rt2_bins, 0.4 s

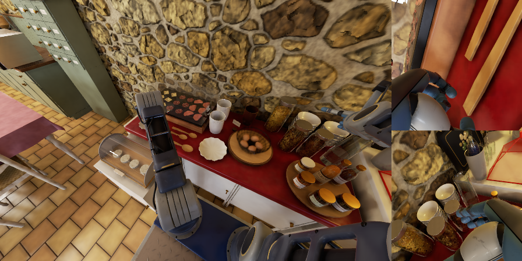R 668 -237 464, 80 43 -43, 26 -88 -39, 81, tips 13 -10 103, 18 89 104, 3 90 105, -11 90 102. L 640 591 16, 2 34 -94, -100 -1 -3, 22, tips 13 -15 90, 13 -63 92, 5 -36 63, -8 -34 55. Camera 132 37 768, 60 31 -74, 46 -89 0

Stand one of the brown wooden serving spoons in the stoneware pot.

0 128 128 128 128 128 128 0 128 128 128 128 128 128 128 128 128 128 128 128 129 125 125 128 128 128 186 128 128 128 128 128 128 128 128 128 128 128 128
